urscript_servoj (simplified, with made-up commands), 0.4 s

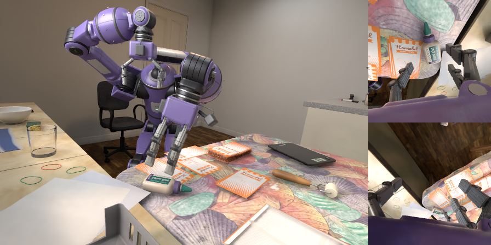R joints 158 57 -79 95 -61 103 -104, 561 7 246, 0 0 -100, 0 100 0, 128. L joints 129 41 -44 26 74 -98 -89, 868 153 82, 8 -25 -97, 97 -19 13, 90. Torso joints 162. Camera 1379 204 307, -97 -2 -23, -4 100 8
right: servoj([2.7523, 0.9890, -1.3702, 1.6641, -1.0668, 1.7903, -1.8090])
right: rq_move(0)
left: servoj([2.2532, 0.7229, -0.7722, 0.4603, 1.2935, -1.7031, -1.5554])
left: rq_move(76)
set_torso([0.162])

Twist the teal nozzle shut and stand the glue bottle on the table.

left: servoj([2.2101, 0.6813, -0.7682, 0.3903, 1.2732, -1.6322, -1.5974])
